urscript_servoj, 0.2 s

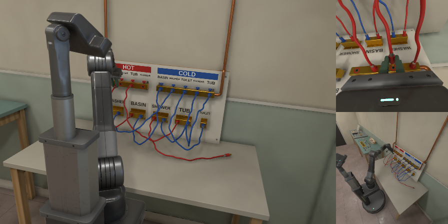R joints -32 38 49 -16 68 34, 705 254 1142, 50 0 -87, 0 100 0, 16. Torso joints 397. Base. Camera -701 -380 1531, 92 19 -34, 23 -97 6
servoj([-0.5499, 0.6625, 0.8476, -0.2822, 1.1903, 0.5970])
rq_move(217)
set_torso([0.397])
set_base([0.000, 0.000, 0.0000])

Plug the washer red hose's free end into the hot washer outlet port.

servoj([-0.5380, 0.6980, 0.7943, -0.2773, 1.2011, 0.5754])
rq_move(254)
